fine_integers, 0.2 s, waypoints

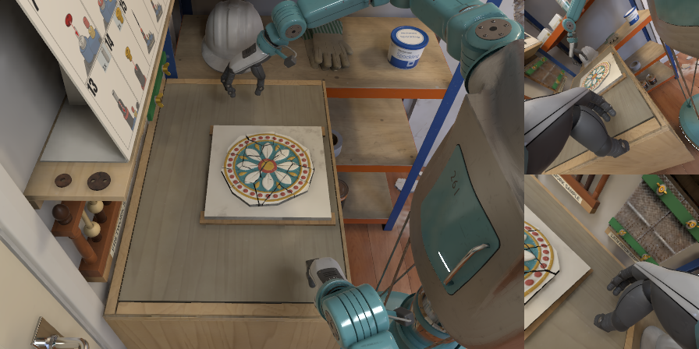R 490 -485 86, 0 0 -100, 100 1 0, 50, tips 15 14 124, 22 79 125, 4 80 125. L 349 83 87, 0 0 -100, -19 98 0, 50, tips 15 -14 125, 21 -79 126, 4 -79 125. Base. Camera 479 389 842, -3 -62 -79, -100 3 1
48981,-48454,8596,-22066,-22316,-16,4998,1501,1436,12445,2164,7895,12542,417,7975,12496,34901,8252,8712,-2960,31267,22,4981,1510,-1410,12466,2088,-7926,12566,359,-7856,12534,0,0,0

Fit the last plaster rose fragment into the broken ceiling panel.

48944,-48329,8601,-21926,-22455,-4,4978,1518,1458,12444,2161,7914,12544,422,7974,12587,34854,8229,8681,-2890,31276,25,5113,1521,-1325,12468,2082,-7981,12564,362,-7862,12530,3,-36,-3
